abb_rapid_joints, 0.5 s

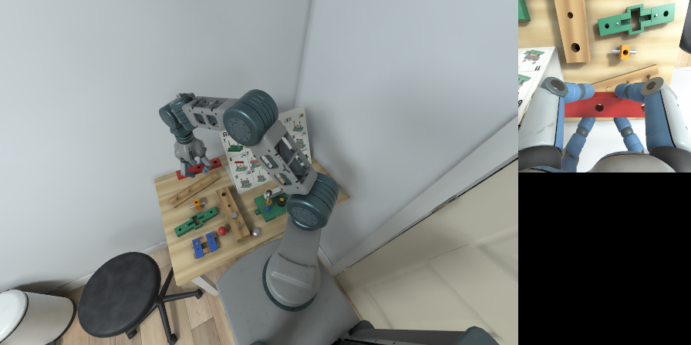R joints 47 -78 37 78 1 64 -11, 574 113 177, 1 0 -100, 76 66 1, 50, tips 0 -34 156, 34 0 157, 0 34 157, -35 0 157. Torso joints 589. Base. Head -28 52. Camera 7 128 794, 54 -29 -79, -47 -88 0
MoveAbsJ [47.2,-77.8,37.3,77.8,0.5,64.3,-10.8], vmax, fine, tool0;
g_MoveTo 49.5;
Set_thumb [0.0,-34.0,156.1];
Set_index [34.3,0.0,156.5];
Set_middle [0.0,34.5,156.7];
Set_ring [-34.5,0.0,156.9];
Set_torso [589.0];
Set_base [0.0,0.0,0.0];
Set_head [-28.0,51.9];

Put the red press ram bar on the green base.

MoveAbsJ [63.8,-89.0,20.4,98.7,0.8,61.0,-17.2], vmax, fine, tool0;
g_MoveTo 34.5;
Set_thumb [0.0,-14.5,148.3];
Set_index [4.4,0.0,142.1];
Set_middle [0.0,3.5,141.7];
Set_ring [-2.9,0.0,141.9];
Set_base [0.1,0.0,0.0];
Set_head [-27.8,51.9];
